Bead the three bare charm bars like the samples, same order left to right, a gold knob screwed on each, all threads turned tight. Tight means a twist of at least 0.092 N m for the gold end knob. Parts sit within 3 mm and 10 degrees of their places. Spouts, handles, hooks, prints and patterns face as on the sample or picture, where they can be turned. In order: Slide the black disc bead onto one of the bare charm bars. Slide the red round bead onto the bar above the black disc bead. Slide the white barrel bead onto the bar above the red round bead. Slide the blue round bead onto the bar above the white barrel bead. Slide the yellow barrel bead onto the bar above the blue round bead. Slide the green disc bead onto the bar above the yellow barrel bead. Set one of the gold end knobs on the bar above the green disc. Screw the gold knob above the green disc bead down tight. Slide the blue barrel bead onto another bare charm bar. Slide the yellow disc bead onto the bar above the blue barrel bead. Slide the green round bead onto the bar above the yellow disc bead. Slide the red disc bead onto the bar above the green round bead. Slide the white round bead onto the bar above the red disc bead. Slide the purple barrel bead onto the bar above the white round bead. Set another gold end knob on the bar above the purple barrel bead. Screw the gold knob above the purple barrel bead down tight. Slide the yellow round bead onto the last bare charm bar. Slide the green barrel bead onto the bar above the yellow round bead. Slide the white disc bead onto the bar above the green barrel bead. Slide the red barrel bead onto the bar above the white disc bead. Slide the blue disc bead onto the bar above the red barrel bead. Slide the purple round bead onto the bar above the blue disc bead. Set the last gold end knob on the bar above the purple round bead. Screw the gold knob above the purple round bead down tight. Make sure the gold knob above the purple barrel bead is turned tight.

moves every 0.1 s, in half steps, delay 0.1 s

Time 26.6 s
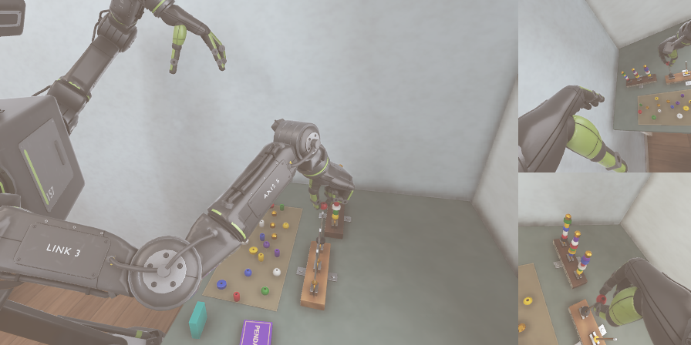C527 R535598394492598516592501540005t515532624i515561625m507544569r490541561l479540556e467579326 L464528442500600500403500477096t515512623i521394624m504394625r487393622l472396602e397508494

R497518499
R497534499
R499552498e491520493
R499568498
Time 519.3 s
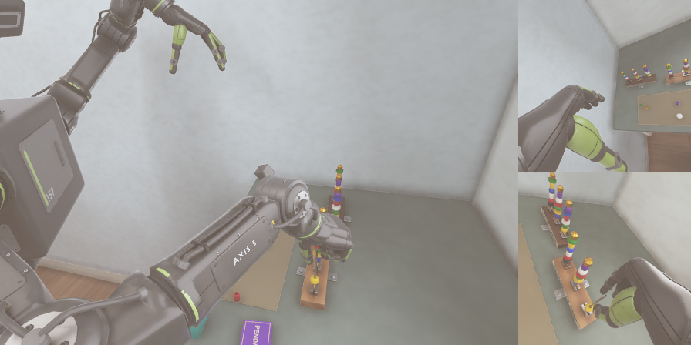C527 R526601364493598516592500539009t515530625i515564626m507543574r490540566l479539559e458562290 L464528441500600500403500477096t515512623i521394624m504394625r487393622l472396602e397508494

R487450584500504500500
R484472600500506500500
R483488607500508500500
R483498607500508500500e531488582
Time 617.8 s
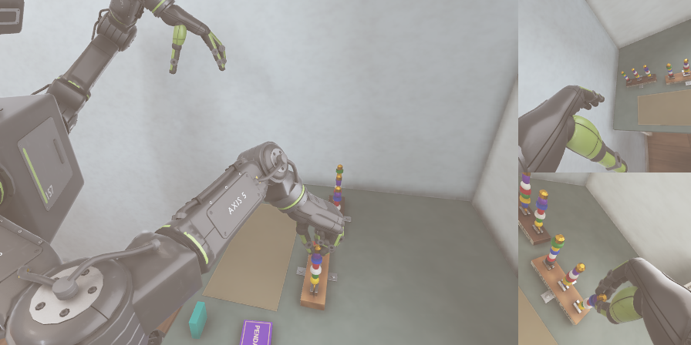C527 R526602363499600500600501504006t514537624i524557626m506558625r490540558l479540553e462559296 L464528442500600500403500477096t515512623i521394624m504394625r487393622l472396602e397507494

Rt504522492i498489496
R499496498500502500500t504524490i498488495m500490495r499501499l500501499
Rt504525489m500490495
R500496500500502500500r499502499
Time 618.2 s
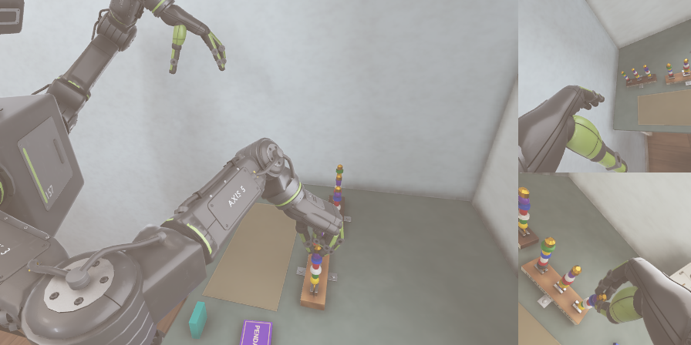C527 R526602363499600500600501499006t515537624i525557625m506557625r490541556l478541551e462559297 L464528442500600500403500477096t515512623i521394624m504394625r487393622l472396602e397507494

R498496501500516500500
R498496501500532500500
R498496501500546500500e515494535
R500496500498552501500
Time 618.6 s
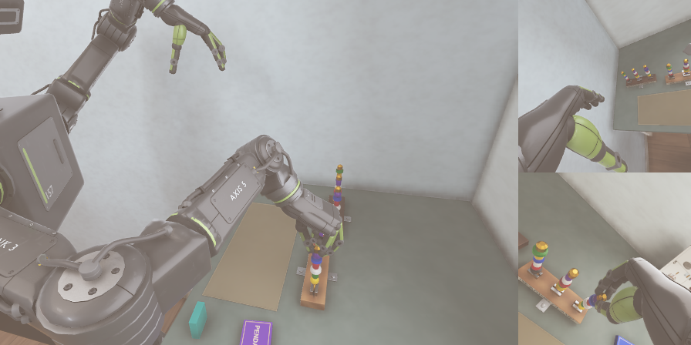C527 R526602363499600500597501477005t514537624i525557625m506557625r490543556l478542551e464559301 L464528442500600500403500477096t515512623i521394624m504394625r487393622l472396602e397507494

R500496500498536501500
R499496498500514500500
hold
hold
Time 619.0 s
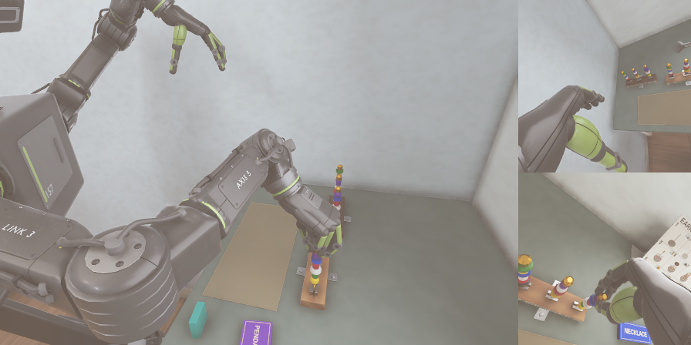C527 R526602363499600500592501461005t514537624i525557625m506557625r490543556l478542551e466559305 L464528442500600500403500477096t515512623i521394624m504394625r487393622l472396602e397507494

R499496498500516500500
R500496500500534500500
R500496500500548500500e515492546
R497494499500552500500t506524490 Le501504497
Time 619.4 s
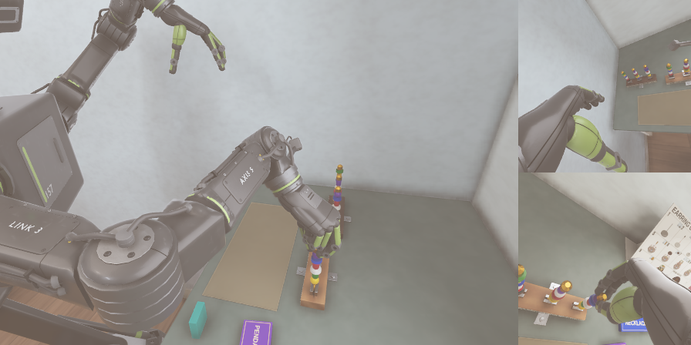C527 R526602363499600500581501442005t513537624i525556625m506557625r490543556l478542551e468558311 L464528442500600500403500477096t515512623i521394624m504394625r487393622l472396602e397507494

R497494499499536498500e510498537
hold
R499496498500502500500
hold
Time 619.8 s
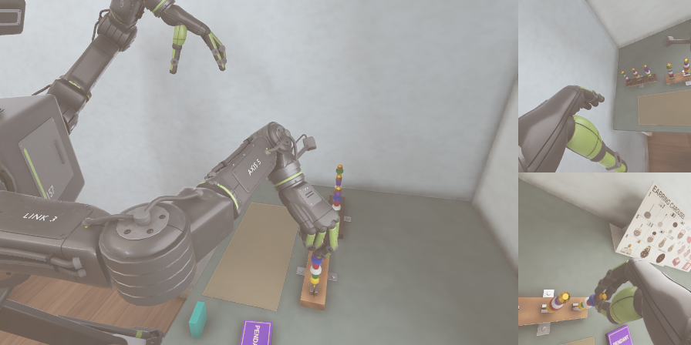C527 R526602363499600500571500430005t514537624i525557625m506557625r490543556l478542551e469558315 L464528442500600500403500477096t515512623i521394624m504394625r487393622l472396602e397507494

Rt506524490i496488495
R499496498500502500500
R499496498500514500500
R497496499500532500500
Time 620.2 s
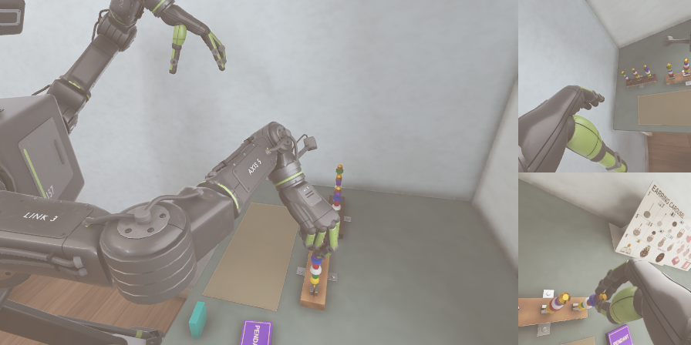C527 R526602363499600500568500426005t515537624i524557625m506557625r490543556l478542551e469558317 L464528442500600500403500477096t515512623i521394624m504394625r487393622l472396602e397507494

R497496499500548500500e506486545
R497496499500552500500e508468548
R497494499500534500500
R497494497500514500500
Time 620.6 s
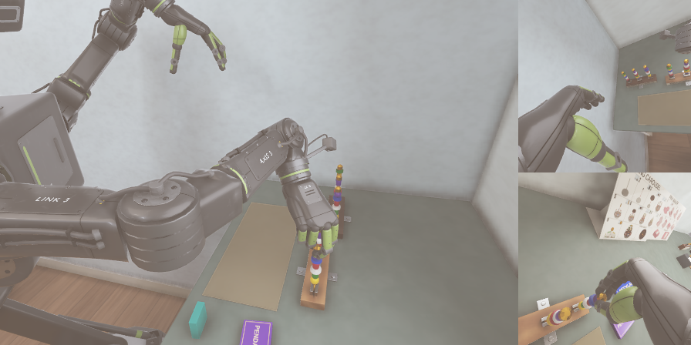C527 R526602364499600500541500409005t516537624i523558625m506557624r490543556l478542551e470554325 L464529442499600500403499477096t515512623i521394624m504394625r487393622l472396602e397507494

hold
hold
R497496497500512500500e501488515 Le502500499
R497494497500524500500
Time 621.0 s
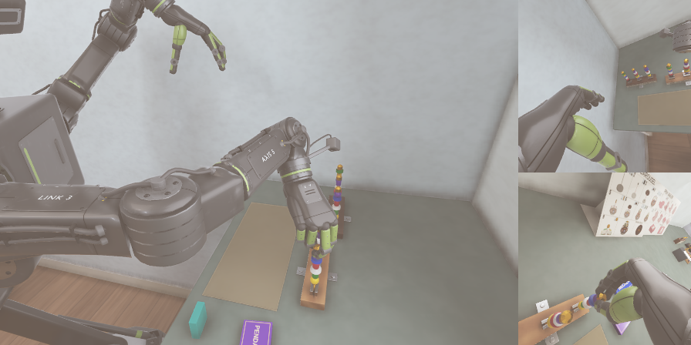C527 R526602364499600500536500407005t515537624i524558625m506557624r490543556l478542551e470553326 L464528442500600500403500477096t515512623i521394624m504394625r487393622l472396602e397507494

R499494498500518500500e501490521 Le500500500
hold
R497494497
hold
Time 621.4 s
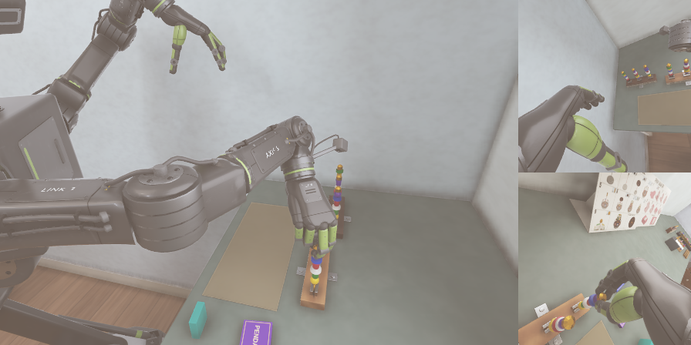C527 R526602364499600500529500404006t514537624i524558625m506557625r490543556l478542551e470552329 L464528442500600500403500477096t515512623i521394624m504394625r487393622l472396602e397507494

R497496497500502500500
R497496497500510500500
R497494497500514500500e500492517
R497494497500510500500
hold
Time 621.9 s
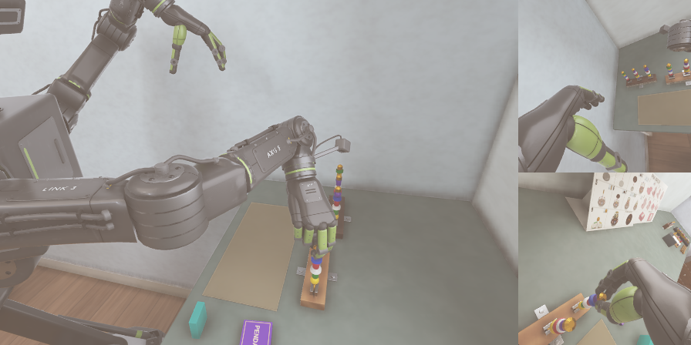C527 R526602364499600500523500403006t514537624i524558625m506557625r490543556l478542551e470551331 L464528442500600500403500477096t515512623i521394624m504394625r487393622l472396602e397507494

R497494497500502500500
hold
Rt505519493i498490496m500492496
R497494497500496500500t502506498i499496499m500497499
R499494496500492500500t500499500i500501500m500501500e498488494
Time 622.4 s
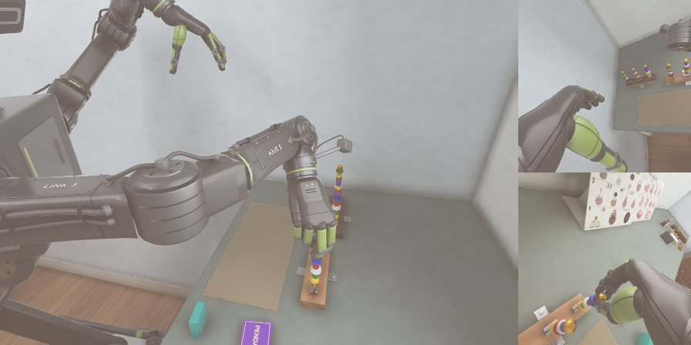C527 R526602364499600500523500403006t514536624i524558625m506558625r490543556l478542551e470551331 L464528442500600500403500477096t515512623i521394624m504394625r487393622l472396602e397507494

R499496496500486500500t500497500i500504500m500503500e499480492
R497496499500476500500t500496500i500505500m500505500e498476484
R497498499500450500500t501494499i500508500m500508500r500500503l500499501e495472457
R499500498501426502500i500505500m500505500r500499504l501498505
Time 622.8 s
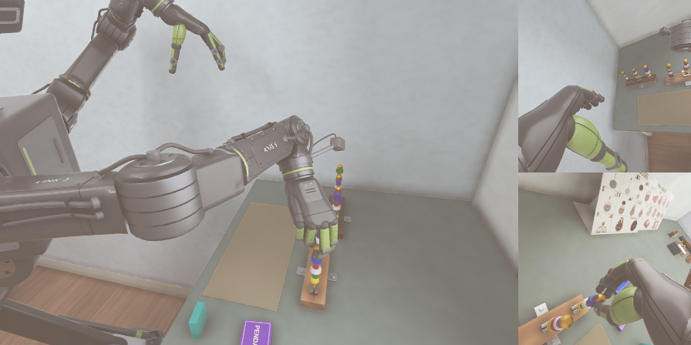C527 R526602363499600499544500410017t514531624i524563625m506563625r490543557l478541551e470546325 L464528442500600500403500477096t515512623i521394624m504394625r487393622l472396602e397507494

R497500499501416502500t501497500i500502500m501502500r500498507l500499504
R497498499503414501500r500499504l500499503
R497498499503414501500r500501503l500500502
R497498499502414499500r500500502
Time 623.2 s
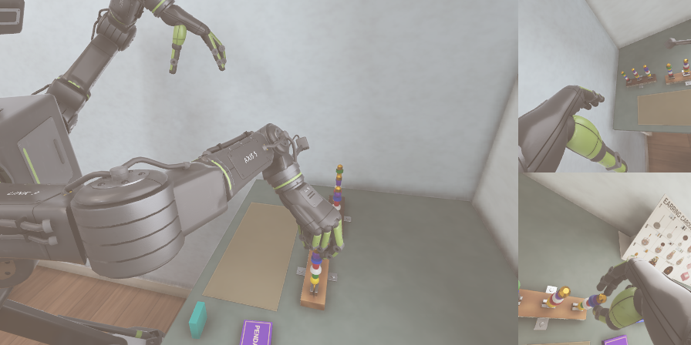C527 R526602363499600500589501454022t515528624i524565625m506565625r490541563l478540556e466545308 L464528442500600500403500477096t515512623i521394624m504394625r487393622l472396602e397507494

R498498501500412500500r500500502l501500502
R497498499501412502500e472504436
R497498499501414502500r500500501l500500502
R497498499502420499500r500499501l500500502
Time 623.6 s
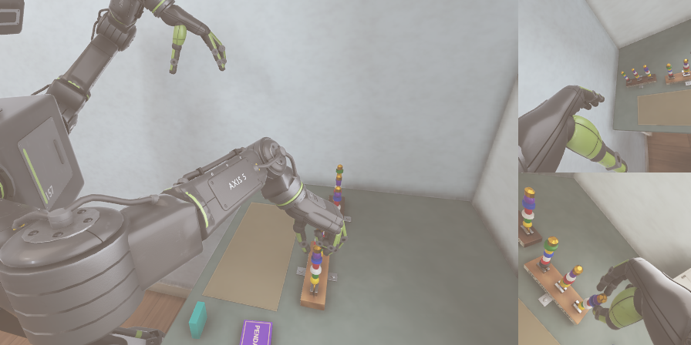C527 R526602363499600499598502519022t515528624i524565625m507565625r490541565l478540558e461546294 L464528442500600500403500477096t515512623i521394624m504394625r487393622l472396602e397507494

R500498500502450499500
Rr500499501
R498498501
hold
